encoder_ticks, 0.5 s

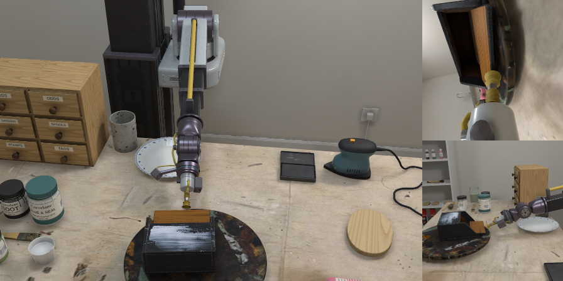R joints 83 80 95 95 -1 -12 -100, 151 -834 814, 11 -93 -36, -23 33 -92, 40. Torso joints 495. Camera 351 -1829 1758, -11 81 -58, 99 13 0
2993,2964,95,95,2039,1915,908,40,495

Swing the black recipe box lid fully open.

2995,3076,82,82,2050,1665,895,40,495
